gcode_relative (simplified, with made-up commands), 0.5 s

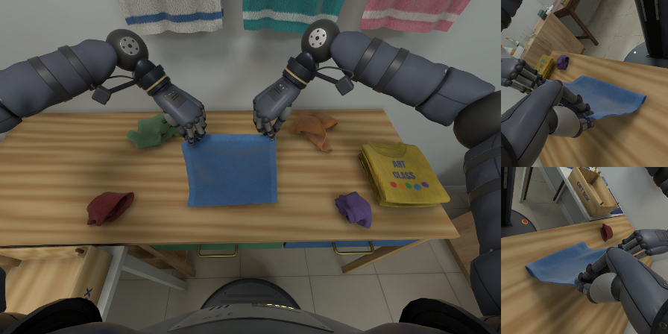R 503 -53 974, 8 0 -100, -51 86 -4, 0, tips 15 45 123, 23 50 126, 4 45 123, -13 47 121, -28 49 109. L 497 158 961, 8 0 -100, 48 87 4, 0, tips 16 -38 125, 22 -53 126, 4 -52 125, -12 -47 122, -28 -49 109. Base. Head 0 54. Camera 123 0 1356, 58 0 -81, 0 -100 0

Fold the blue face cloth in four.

T1 G91 G1 X57.3 Y0.7 Z-54.9 A-0.1 B-6.1 C1.1 S0.3
T2 G91 G1 X55.3 Y-0.1 Z-54.2 A0.4 B-5.4 C-1.1 S0.0
